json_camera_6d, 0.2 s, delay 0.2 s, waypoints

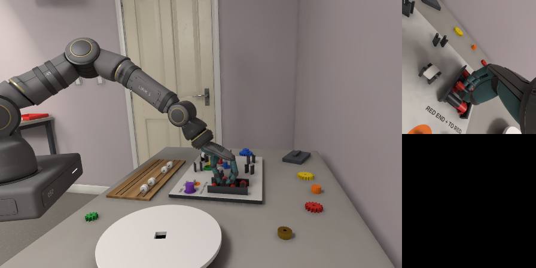R 63 127 690, 4 98 21, 96 2 -27, 11, tips 12 27 104, 20 51 106, 5 51 105. Base. Camera 319, -5 -97 -22
{"arm": {"position": [0.063, 0.127, 0.690], "rotation": [0.267, -0.209, 0.941, 0.963, 0.015, -0.270], "gripper": 0.011, "thumb": [0.012, 0.027, 0.104], "index": [0.020, 0.051, 0.106], "middle": [0.005, 0.051, 0.105]}, "base": [0.000, 0.000, 0.000]}

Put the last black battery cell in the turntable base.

{"arm": {"position": [0.063, 0.118, 0.688], "rotation": [0.237, -0.219, 0.946, 0.970, 0.009, -0.241], "gripper": 0.016, "thumb": [0.012, 0.025, 0.103], "index": [0.020, 0.053, 0.105], "middle": [0.005, 0.053, 0.105]}, "base": [0.000, 0.000, 0.000]}
